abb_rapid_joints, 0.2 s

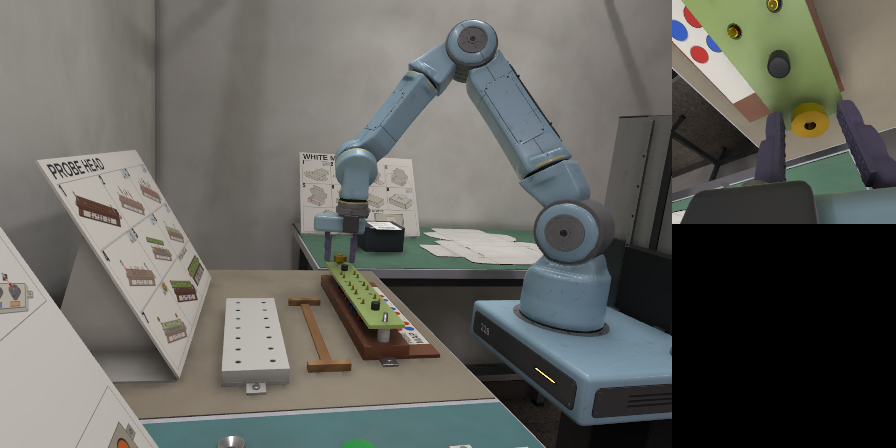R joints 55 32 36 121 -42 42 -81, 433 -194 71, -1 0 -100, 95 -30 -1, 40. Torso joints 448. Base. Camera 680 713 306, -22 -96 -17, -97 22 7
MoveAbsJ [54.9,31.8,35.6,121.2,-42.3,42.4,-81.1], vmax, fine, tool0;
g_MoveTo 40.2;
Set_torso [447.9];
Set_base [0.0,0.0,0.0];

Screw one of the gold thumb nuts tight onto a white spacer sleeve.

MoveAbsJ [60.2,34.0,41.5,120.6,-47.9,44.7,-105.1], vmax, fine, tool0;
Set_base [0.0,0.1,0.0];
